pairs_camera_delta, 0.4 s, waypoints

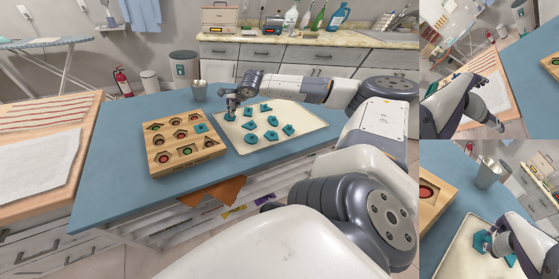R 102 -130 694, 0 68 73, -26 -70 66, 5, tips 15 32 124, 16 59 126, 6 43 72, -10 40 64, -21 40 57. L -438 -54 240, 0 68 73, 54 62 -58, 96, tips 15 12 123, 21 -106 124, 4 -106 125, -13 -107 122, -28 -104 102. Base. Camera 1391, 0 -68 -73

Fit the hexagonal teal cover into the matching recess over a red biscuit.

R: position x=-6 y=-20 z=-31 rotation rx=+0.1 ry=-0.2 rz=-0.2 grip=-5 thumb thumb_x=+1 thumb_y=+8 thumb_z=-2 index index_x=+1 index_y=-7 index_z=-2 middle middle_x=+0 middle_y=+0 middle_z=-5 ring ring_x=+0 ring_y=+0 ring_z=-4 little little_x=+0 little_y=+0 little_z=-3 | L: position x=+0 y=+0 z=+0 | base forward=+0 left=+0 turn_left=+0.0
